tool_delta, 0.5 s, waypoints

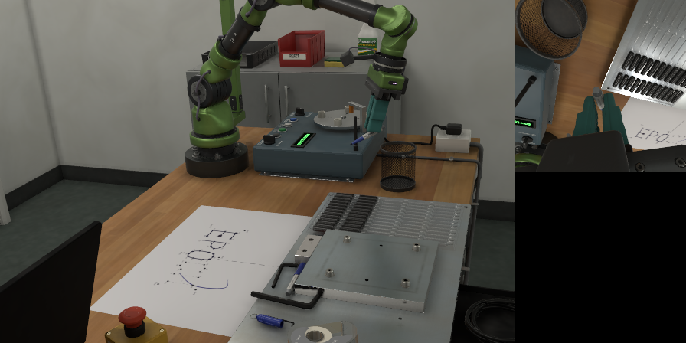R 222 398 1249, -24 97 3, 11 6 -99, 11. Camera 572, -3 36 93, 100 7 0

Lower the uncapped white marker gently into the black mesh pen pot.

R592441484491518484489
